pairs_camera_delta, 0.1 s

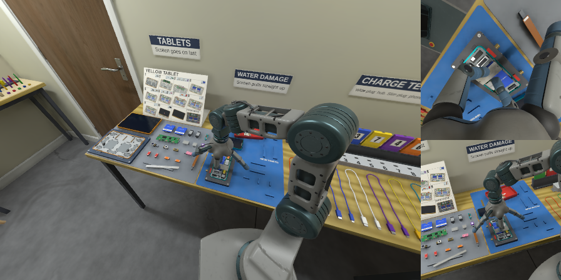R 41 105 708, 0 70 71, 30 -68 67, 13, tips 0 -16 158, 124 0 138, 0 16 158, -123 0 139. Base. Camera 632, 0 -70 -72

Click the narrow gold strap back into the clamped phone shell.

position x=+0 y=-3 z=-3 thumb thumb_x=+0 thumb_y=+0 thumb_z=+0 index index_x=+0 index_y=+0 index_z=-1 middle middle_x=+0 middle_y=+0 middle_z=+0 ring ring_x=+0 ring_y=+0 ring_z=-1 | base forward=+0 left=+0 turn_left=+0.0
